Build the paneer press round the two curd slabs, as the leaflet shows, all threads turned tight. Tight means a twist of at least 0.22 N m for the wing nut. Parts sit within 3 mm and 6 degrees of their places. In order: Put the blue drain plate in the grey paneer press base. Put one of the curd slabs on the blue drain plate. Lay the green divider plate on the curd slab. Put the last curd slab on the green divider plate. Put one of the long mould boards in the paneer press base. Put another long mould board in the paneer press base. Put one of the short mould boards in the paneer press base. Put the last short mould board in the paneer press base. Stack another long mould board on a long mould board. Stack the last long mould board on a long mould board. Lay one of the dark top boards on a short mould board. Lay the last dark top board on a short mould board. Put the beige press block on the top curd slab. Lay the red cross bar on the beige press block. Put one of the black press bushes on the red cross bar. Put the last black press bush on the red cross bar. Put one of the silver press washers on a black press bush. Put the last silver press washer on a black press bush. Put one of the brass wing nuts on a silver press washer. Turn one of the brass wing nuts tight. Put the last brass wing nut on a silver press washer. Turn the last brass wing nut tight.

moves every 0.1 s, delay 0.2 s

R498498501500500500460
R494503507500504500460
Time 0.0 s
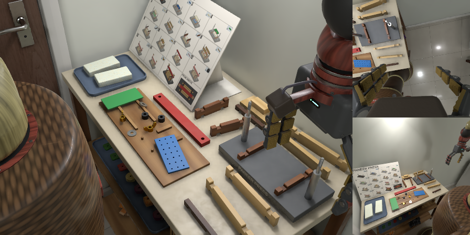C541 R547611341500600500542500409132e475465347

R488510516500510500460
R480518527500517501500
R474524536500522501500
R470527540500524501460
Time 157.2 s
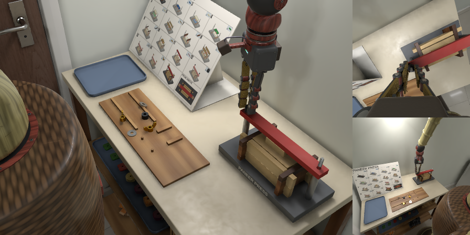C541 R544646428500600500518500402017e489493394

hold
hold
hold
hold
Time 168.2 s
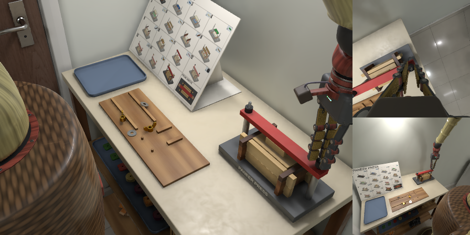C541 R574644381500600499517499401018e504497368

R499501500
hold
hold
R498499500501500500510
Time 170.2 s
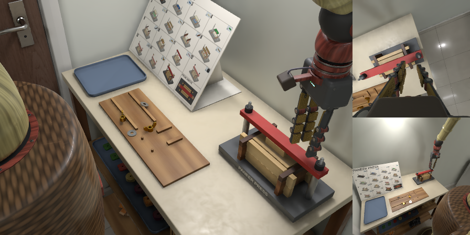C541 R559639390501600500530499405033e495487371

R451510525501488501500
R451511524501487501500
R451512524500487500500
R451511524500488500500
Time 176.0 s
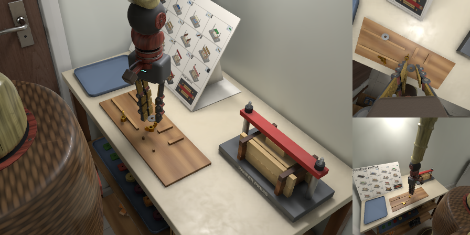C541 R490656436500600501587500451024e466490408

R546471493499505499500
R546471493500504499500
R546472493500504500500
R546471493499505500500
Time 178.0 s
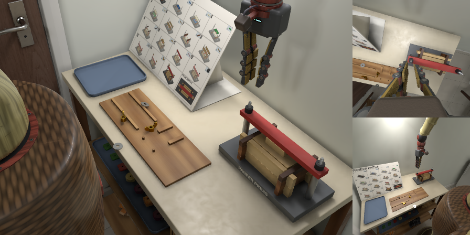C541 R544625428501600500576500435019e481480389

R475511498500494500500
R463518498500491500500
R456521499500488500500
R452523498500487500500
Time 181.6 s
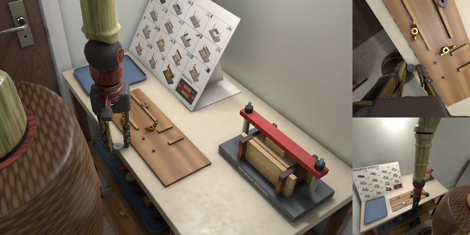C541 R459678428500600502600499507033e454505418

hold
hold
hold
hold
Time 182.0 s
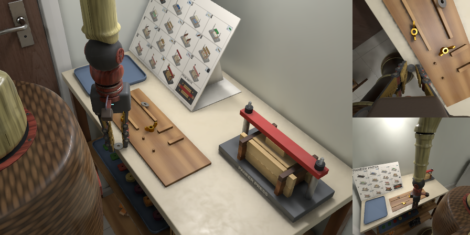C541 R459678429500600502600499507024e454505418

hold
hold
R499498497
R500495498
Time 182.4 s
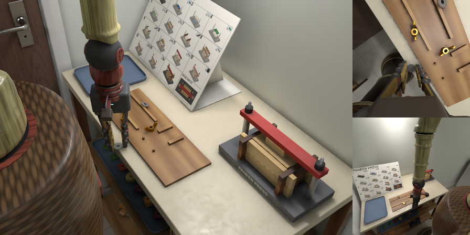C541 R459678429500600502600499507023e455505419

R506488502499500500500
R514481507497500500500
R526476514496501501500
R535474518494501503500
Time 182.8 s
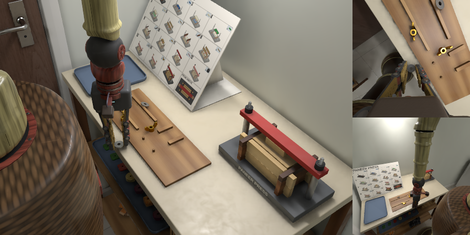C541 R462674430500600500600500507023e456501418

R543473515495502503500
R548470507498503501500
R549469498500505499500
R548468495501505498500
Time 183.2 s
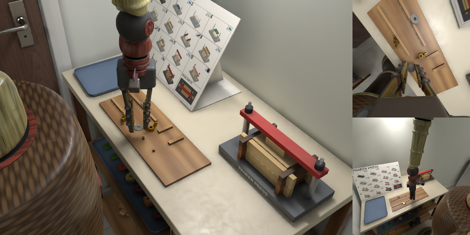C541 R481662435496600495600504504023e465493415

R548469494501505498500
R549469495501505498500
R549470495501505499500
R549470495500505499500
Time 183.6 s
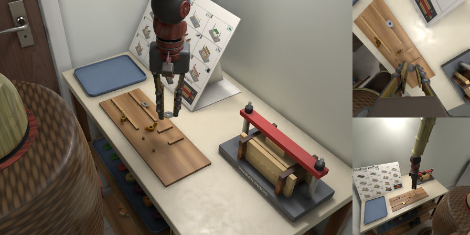C541 R499651433498600497600502497023e471486405

R549470495501505498500
R549469495501505498500
R548469494501505498500
R548469494501505499500
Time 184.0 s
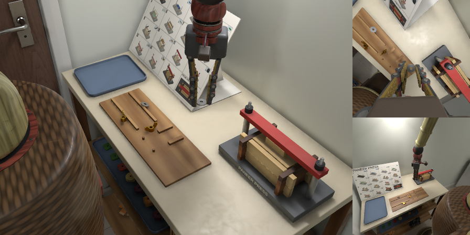C541 R522638431499600499599501489023e476481396

R545472495501505499500
R541475495501505499500
R531481496
R520487497500502499500
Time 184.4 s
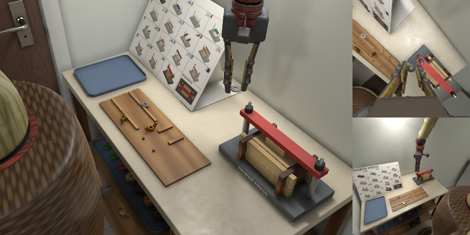C541 R538628429499600500599501483023e480479391

R509494498
R502502498
R499505499
R499504499
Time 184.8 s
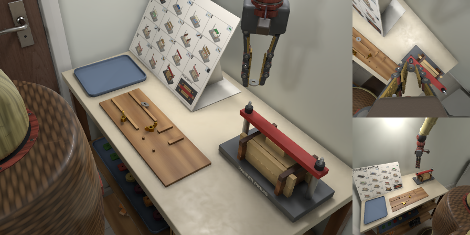C541 R544626429500600500598500481023e482479390

hold
hold
hold
hold
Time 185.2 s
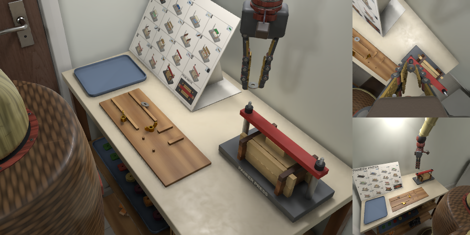C541 R544627429500600500598500481023e483480390

hold
R500510499
R500521499
R499525498
R500520499
R499513498
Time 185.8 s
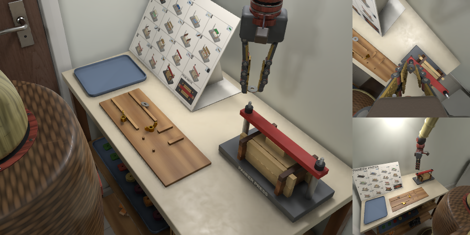C541 R544633429500600500598500481023e486485392

R498508498
R499503498
R499502499
R500501499
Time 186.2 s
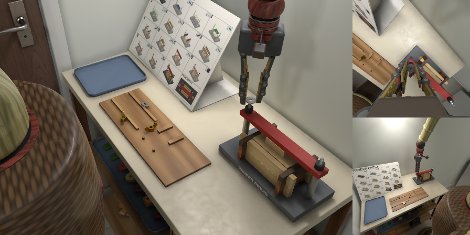C541 R544639429500600500598500481023e487487393

hold
hold
hold
hold
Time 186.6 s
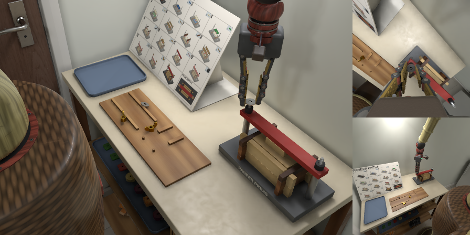C541 R544640429500600500598500481023e488488394

hold
hold
R499498498
hold
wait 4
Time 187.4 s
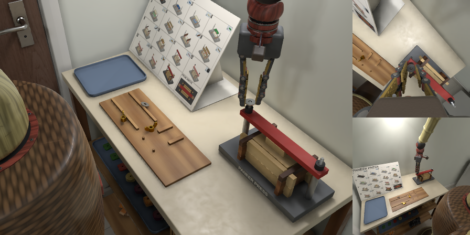C541 R544640429500600500598500481023e488488393

R499500499
R499502499
R499505498
R500506498
R500506498
R499504499
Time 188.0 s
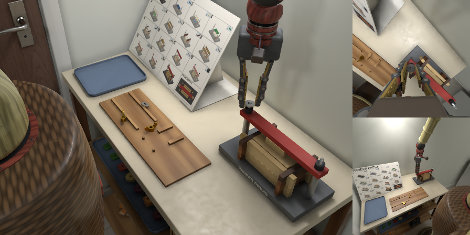C541 R544643428500600500598500481023e489489394

R499501499
hold
hold
R499499498500500500510
R499499498500500500509
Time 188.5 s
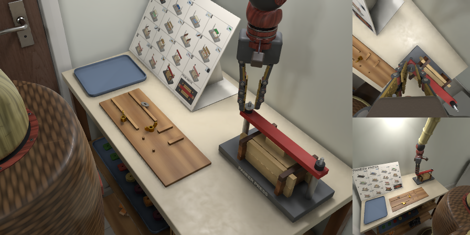C541 R544643429500600500598500481023e489490394

hold
hold
hold
R500498499
hold
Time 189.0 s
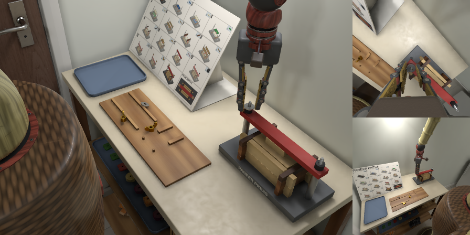C541 R544644428500600500598500481032e489490394

hold
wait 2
R499486499
R498475499
R493474500500502500500
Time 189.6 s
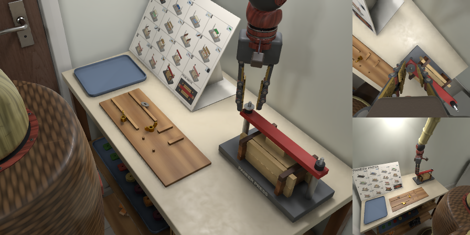C541 R544641429500600500598500481032e488489394

R483484501498504501500
R469498503497506501500
R459508507496509501500
R451515510495511502500
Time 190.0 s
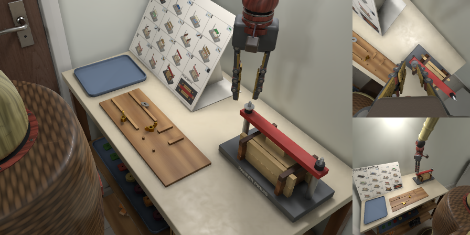C541 R537636430500600498597500476032e483484394

R451516515495513503500
R453519521495514503500
R456520526494515503500
R459521530494515504500
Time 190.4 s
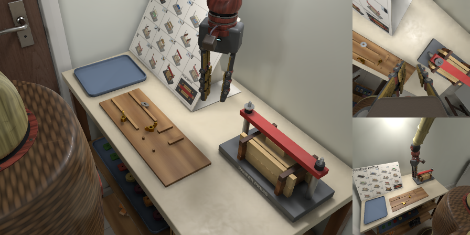C541 R515644438495599490590500457032e477486403

R460521532495516504500
R461521533495516504500
R461520533495516505500
R461520533496516505500
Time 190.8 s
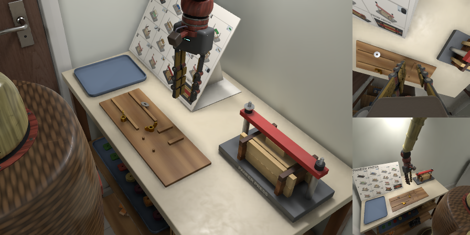C541 R499654452487598482578499438033e473495417

R461520533496516505500
R463519531496515505500
R467517528497513505500
R475513521499510504500
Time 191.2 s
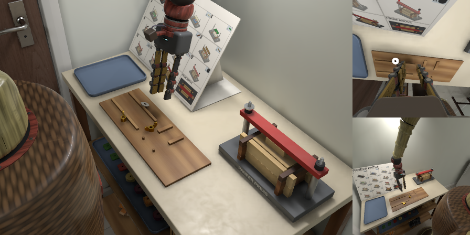C541 R485661464478595479565498424032e470507430

R483508513500507503500
R493502506500504502500
R498499502
hold
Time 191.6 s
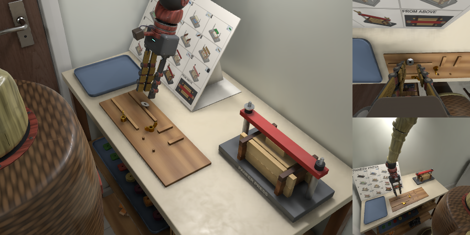C541 R478666471472594479557499418033e468513434

R500498499501500500500
hold
R499500498
R497508496500501501500
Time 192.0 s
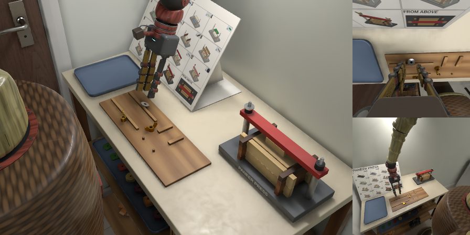C541 R478666472472594480556499417032e468513434

R495515494499502502500
R495516494
R496512496
R496507497
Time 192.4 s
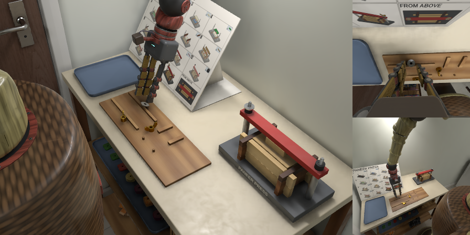C541 R476672470470593479555500417032e469517436

R497504497
R498503497
R498502497
R499501498
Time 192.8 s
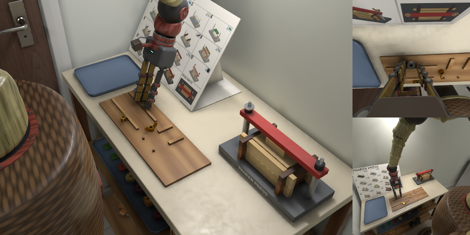C541 R475674469470593480555500417032e469519436

hold
R499500498500500500487
hold
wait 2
R499501498
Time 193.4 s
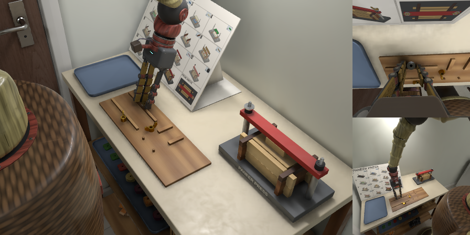C541 R475675469470593480555500416031e469519436

hold
hold
hold
R498501498500500500497
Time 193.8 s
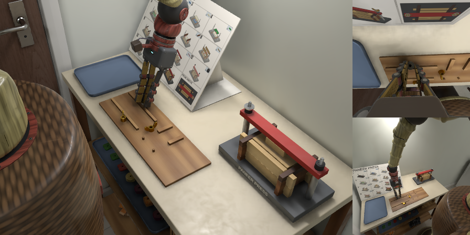C541 R475674470470593480555500416020e469519436

hold
R498501498500500500496
R498501498499499500509
hold
R498501498500500500500
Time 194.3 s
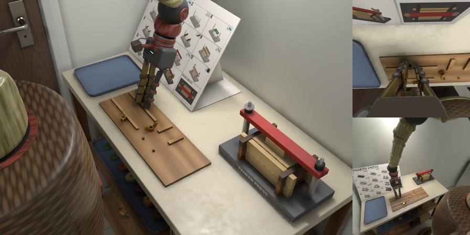C541 R475674470470593480555500417019e469519436

hold
hold
hold
R498501498
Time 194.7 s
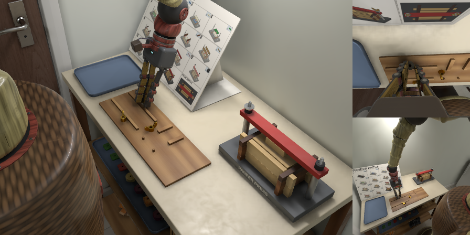C541 R475674470470593480555500417019e469519436

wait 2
R498500498500500500513
R499499498
R499498498
R500496499
R501492500
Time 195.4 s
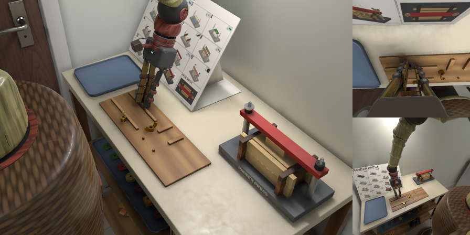C541 R475674470470593480555500417021e469519436

R503488501
R503486501
R503487501
R502491501
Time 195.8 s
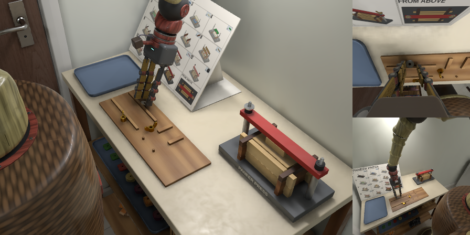C541 R476670470470593480555500417032e469516435

hold
hold
hold
R496499492500501502500
R492500486500501504500
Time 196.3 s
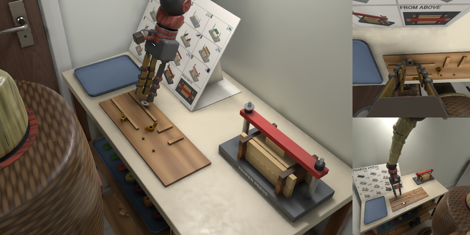C541 R477669471470593480555500417032e469515435

R490501482500502506500
R490501483500502506500
R491500485500501505500
R493500489500501504500
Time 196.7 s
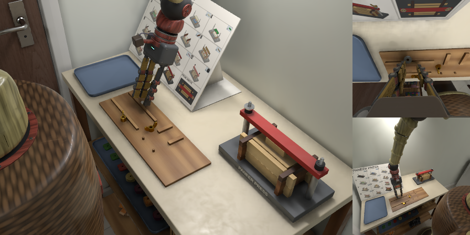C541 R474670466464591480553503415032e471516433

R496502494
R499505497
R501504500
R502502500
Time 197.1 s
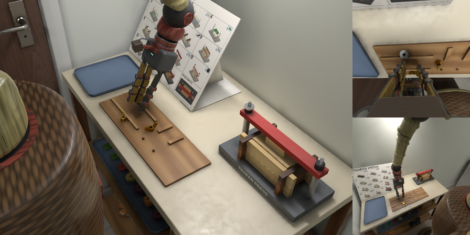C541 R472671462459589481552505415032e472517433

R504500501
R505499502
R507499504500500500500
R508500505
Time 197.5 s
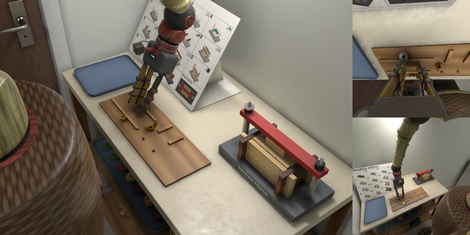C541 R473672463459589481552505415032e473518433

R508501505
R507502504
R505501503
R503501501
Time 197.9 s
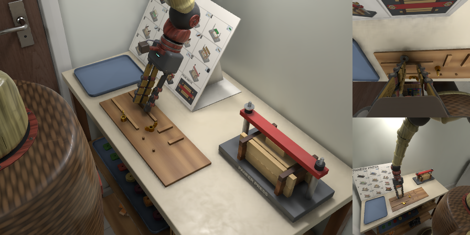C541 R476673465459589480552505415032e475521434

R503500500
R504500501
R504500502
R505500502
